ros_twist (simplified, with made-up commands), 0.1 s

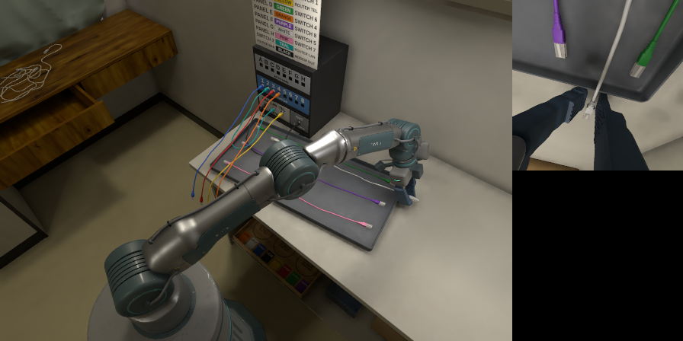R 776 -292 781, 5 -34 -94, 99 13 0, 19. Base. Camera 61 -424 1681, 40 50 -77, 70 -71 -9

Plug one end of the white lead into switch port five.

twist: {linear: {x: -0.007, y: 0.005, z: -0.005}, angular: {x: -0.12, y: -0.01, z: -0.12}}
gripper: {position: 0.019}
cmd_vel: {linear: {x: 0.000, y: 0.000}, angular: {z: 0.00}}
